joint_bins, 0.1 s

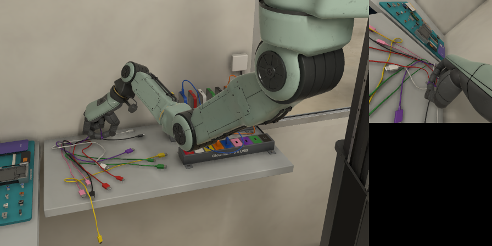R joints 59 44 58 30 -77 -68, 538 -573 899, 3 -19 -98, 100 8 1, 0, tips 22 45 129, 25 66 131, 8 54 76, -13 52 68. Torso joints 645. Camera 285 672 1612, -2 -88 -47, -100 2 -1

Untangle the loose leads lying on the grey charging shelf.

131 132 117 133 134 111 0 128 128 128 128 128 128 128 128 128 128 128 128 128
